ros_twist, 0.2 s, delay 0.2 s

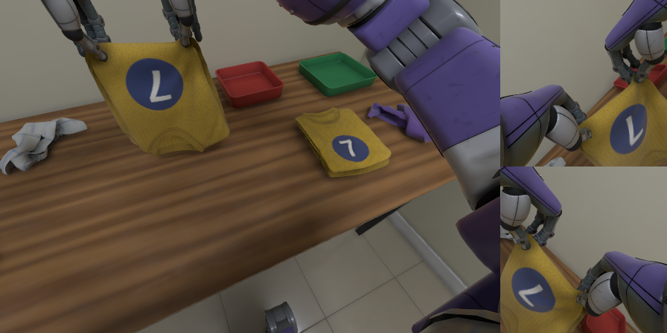R 581 -71 290, 16 3 -99, 96 23 17, 0, tips 17 46 121, 22 60 126, 5 57 125, -12 50 122. L 585 68 290, 16 -4 -99, -94 29 -17, 0, tips 18 -43 122, 20 -60 126, 5 -57 126, -13 -52 122. Base. Head -23 53. Camera 179 -28 432, 55 -23 -80, -38 -92 0

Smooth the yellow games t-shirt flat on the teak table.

right_twist: {linear: {x: 0.000, y: 0.000, z: 0.000}, angular: {x: 0.00, y: 0.00, z: 0.00}}
right_gripper: {position: 0.000}
right_thumb: {thumb_x: 0.000, thumb_y: 0.000, thumb_z: 0.000}
right_index: {index_x: 0.000, index_y: 0.000, index_z: 0.000}
right_middle: {middle_x: 0.000, middle_y: 0.000, middle_z: 0.000}
right_ring: {ring_x: 0.000, ring_y: 0.000, ring_z: 0.000}
left_twist: {linear: {x: 0.000, y: 0.000, z: 0.000}, angular: {x: 0.00, y: 0.00, z: 0.00}}
left_gripper: {position: 0.000}
left_thumb: {thumb_x: 0.000, thumb_y: 0.000, thumb_z: 0.000}
left_index: {index_x: 0.000, index_y: 0.000, index_z: 0.000}
left_middle: {middle_x: 0.000, middle_y: 0.000, middle_z: 0.000}
left_ring: {ring_x: 0.000, ring_y: 0.000, ring_z: 0.000}
cmd_vel: {linear: {x: 0.000, y: 0.000}, angular: {z: 0.00}}
head: {pan: 0.00, tilt: 0.00}
